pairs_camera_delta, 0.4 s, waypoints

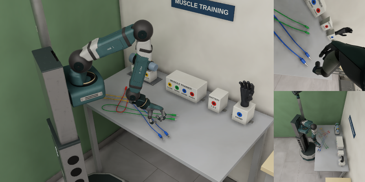R 120 178 1734, 21 95 23, 91 -28 32, 10, tips 17 29 106, 18 65 108, 6 44 74. Base. Camera 1228, -6 -82 -56

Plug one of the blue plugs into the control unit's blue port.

position x=-2 y=+0 z=+0 rotation rx=+0.1 ry=+0.0 rz=-0.2 grip=+1 thumb thumb_x=+0 thumb_y=-1 thumb_z=+0 index index_x=+0 index_y=+0 index_z=+0 middle middle_x=+0 middle_y=+0 middle_z=+0 | base forward=+13 left=+0 turn_left=-0.2
